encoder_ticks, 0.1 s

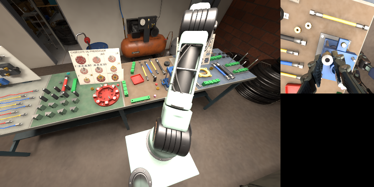R joints 28 46 -12 60 9 75 -159, 543 -357 240, 0 0 -100, -87 -49 0, 23. Torso joints 434. Base. Camera -10 116 700, 56 -15 -82, -26 -97 0
2372,2567,1906,2732,2151,2906,238,23,434,0,0,2048

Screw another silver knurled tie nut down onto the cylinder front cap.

2371,2568,1907,2738,2151,2898,239,12,434,0,0,2048
